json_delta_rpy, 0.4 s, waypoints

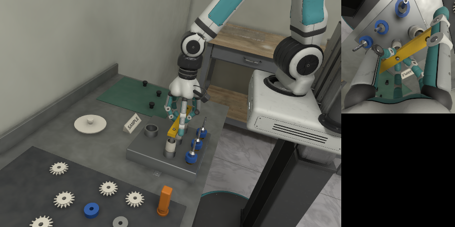R 373 159 158, -4 8 -100, 100 -7 -5, 24, tips 0 -20 146, 100 -32 140, 12 15 146, -12 16 145, -89 -29 145. Base. Camera 274 879 638, 15 -82 -54, -95 -27 15

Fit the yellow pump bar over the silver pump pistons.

{"arm": {"position": {"x": -0.1, "y": 0.0, "z": -4.8}, "grip": 0.06, "thumb": {"thumb_x": 1.0, "thumb_y": 22.4, "thumb_z": -12.9}, "index": {"index_x": -0.2, "index_y": 0.1, "index_z": 0.4}, "middle": {"middle_x": -3.9, "middle_y": -17.7, "middle_z": -9.4}, "ring": {"ring_x": 0.5, "ring_y": -13.6, "ring_z": -5.7}, "little": {"little_x": -0.1, "little_y": 0.1, "little_z": -0.1}}, "base": {"forward": -0.6, "left": -0.6, "turn_left": 0.0}}
